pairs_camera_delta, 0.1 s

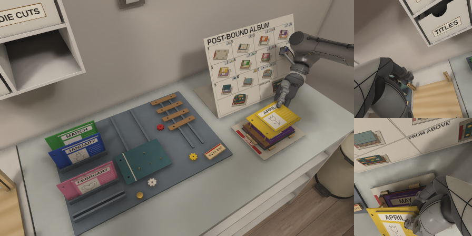R 365 -42 869, -46 72 -52, -6 56 83, 0, tips 17 43 134, 24 60 135, 5 57 135, -11 55 131. L -395 113 312, 0 68 74, 81 44 -40, 104, tips 9 10 133, 25 -112 135, 7 -113 135, -11 -113 131. Base. Camera 1473, 0 -67 -74

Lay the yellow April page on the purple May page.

R: position x=+1 y=+1 z=+0 rotation rx=-0.1 ry=-0.3 rz=+0.3 grip=+1 thumb thumb_x=-4 thumb_y=+38 thumb_z=-21 index index_x=-3 index_y=-25 index_z=-13 middle middle_x=+1 middle_y=-12 middle_z=-6 ring ring_x=+0 ring_y=-5 ring_z=-3 | L: position x=+0 y=+0 z=+0 rotation rx=+0.1 ry=+0.0 rz=+0.0 | base forward=+0 left=+0 turn_left=+0.0
